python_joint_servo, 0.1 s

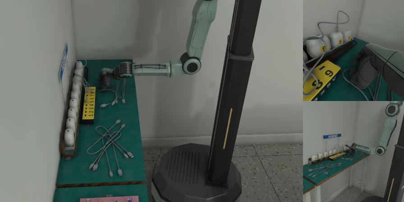R joints -16 1 91 -45 -64 96, 617 19 7, 43 5 -90, 44 -88 16, 5, tips 22 39 129, 24 74 130, 8 52 89, -13 48 80. Torso joints 705. Base. Camera 91 1732 1114, 11 -82 -56, -99 -16 4
arm.servo_j([-0.282, 0.010, 1.590, -0.791, -1.124, 1.684])
arm.gripper.move(0.005)
arm.move_thumb(0.022, 0.039, 0.129)
arm.move_index(0.024, 0.074, 0.130)
arm.move_middle(0.008, 0.052, 0.089)
arm.move_ring(-0.013, 0.048, 0.080)
torso.move(0.705)
base.move(0.000, 0.000, 0.000)

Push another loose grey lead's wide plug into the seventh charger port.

arm.servo_j([-0.285, 0.010, 1.596, -0.789, -1.131, 1.681])
arm.move_middle(0.007, 0.052, 0.090)
arm.move_ring(-0.013, 0.048, 0.079)
